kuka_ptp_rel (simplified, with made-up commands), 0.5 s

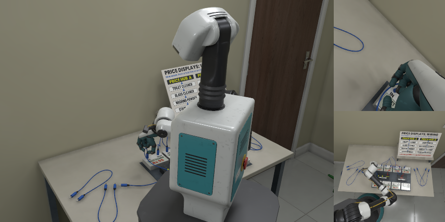R joints -12 47 117 29 -68 38, 393 -400 101, -7 8 -99, 96 -26 -8, 9, tips 18 29 107, 18 64 108, 7 43 74, -10 40 66, -21 39 60. Torso joints 430. Base. Camera -216 695 899, 38 -82 -42, -90 -43 2

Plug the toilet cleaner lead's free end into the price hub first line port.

PTP_REL {A1 1.44, A2 3.75, A3 1.31, A4 11.14, A5 -0.83, A6 -18.48}
GRIP(9.3)
